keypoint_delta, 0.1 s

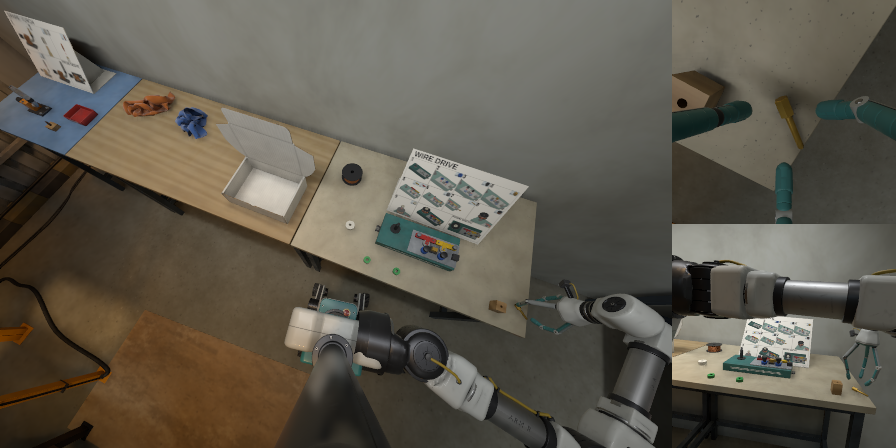R 713 895 8, -3 100 5, 93 4 -38, 61, tips 0 -37 199, 32 18 200, -32 19 199. Base. Camera 957, -1 93 36, 100 1 0

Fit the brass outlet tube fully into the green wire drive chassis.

R500511500508502498494500503t500503500i496498499m504498499 B500500500
